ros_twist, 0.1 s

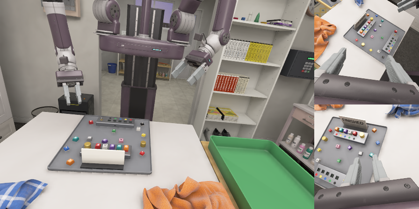R 376 -249 148, 59 33 -74, 47 -88 -2, 29. L 368 166 286, 30 -61 -73, -90 -43 -1, 94. Base. Camera 1004 2 433, -91 11 -39, 7 99 13

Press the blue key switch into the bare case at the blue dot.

right_twist: {linear: {x: 0.031, y: 0.003, z: -0.019}, angular: {x: 0.00, y: 0.01, z: 0.09}}
right_gripper: {position: 0.029}
left_twist: {linear: {x: 0.000, y: 0.000, z: 0.000}, angular: {x: 0.00, y: 0.00, z: 0.00}}
left_gripper: {position: 0.094}
cmd_vel: {linear: {x: 0.000, y: 0.000}, angular: {z: 0.00}}
